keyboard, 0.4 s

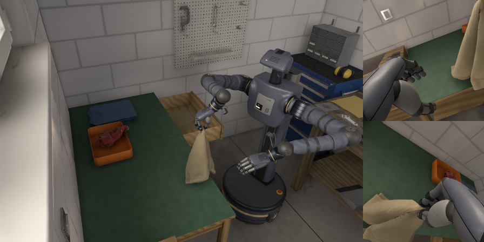R 120 860 1138, 0 100 0, -99 0 -12, 0, tips 13 39 124, 22 51 126, 1 50 127, -12 47 121, -28 49 109. L 333 965 963, -42 88 22, 86 31 40, 59, tips 15 -10 125, 21 -84 125, 4 -85 125, -13 -85 121, -28 -87 109. Base. Camera 1333, 0 58 82, 100 -1 0

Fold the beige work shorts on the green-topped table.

-
